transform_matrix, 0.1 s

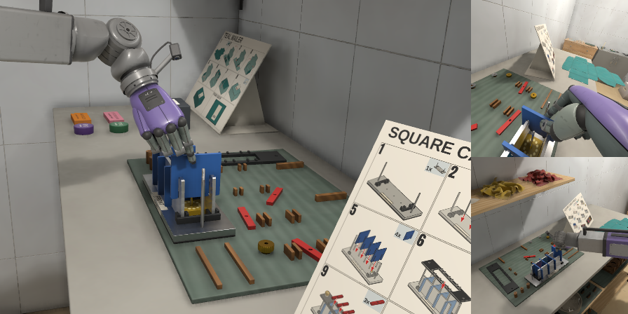R 690 55 940, 41 2 -91, -7 -100 -5, 0, tips 18 43 123, 19 58 122, 7 33 71, -8 29 64, -17 31 56. Base. Camera 373 -748 1229, 43 84 -32, 90 -44 4
matrix: 0.908 -0.067 0.414 0.690 -0.083 -0.996 0.019 0.055 0.412 -0.051 -0.910 0.940; gripper: 0.000; thumb: 0.018 0.043 0.123; index: 0.019 0.058 0.122; middle: 0.007 0.033 0.071; ring: -0.008 0.029 0.064; little: -0.017 0.031 0.056
base: 0.000 0.000 0.000

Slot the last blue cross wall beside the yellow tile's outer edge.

matrix: 0.908 -0.067 0.414 0.690 -0.083 -0.996 0.019 0.055 0.411 -0.052 -0.910 0.937; thumb: 0.023 0.066 0.112; index: 0.020 0.037 0.113; middle: 0.007 0.033 0.070; ring: -0.008 0.029 0.062; little: -0.016 0.031 0.057
